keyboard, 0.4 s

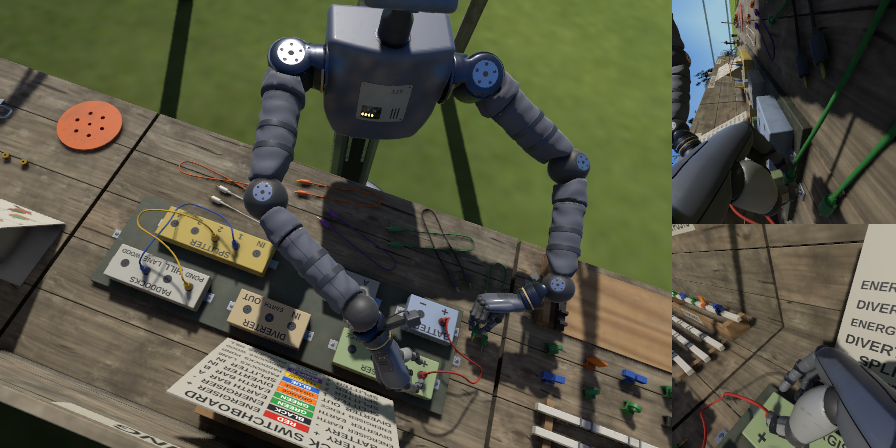R 266 929 87, 70 72 4, 1 5 -100, 16, tips 15 25 125, 15 69 126, 6 43 74, -10 40 66, -22 39 59. L 460 1035 205, -34 67 -66, 89 0 -45, 3, tips 15 -33 125, 16 -58 126, 7 -44 65, -9 -40 58, -21 -40 53. Base. Camera 1081, 8 90 43, 100 -9 0

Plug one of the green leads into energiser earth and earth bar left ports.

R> r3 x1 L> d1 r20 w5 x3 middle 0 -1 -1 ring -1 -1 -1 little 0 -1 -1
